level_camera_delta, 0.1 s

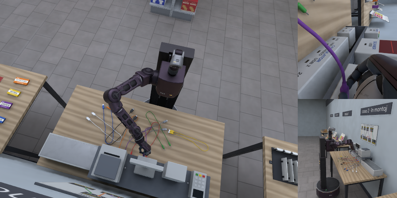R 43 1244 169, -16 71 -69, 97 0 -23, 3, tips 17 26 91, 16 46 92, 5 38 53, -9 36 47, -18 35 42. Base. Camera 2210, 5 90 43, 100 -6 0

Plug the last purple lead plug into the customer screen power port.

R495501493500501500497t499522485i506477479m500500500r500499500l500500500 B500500500
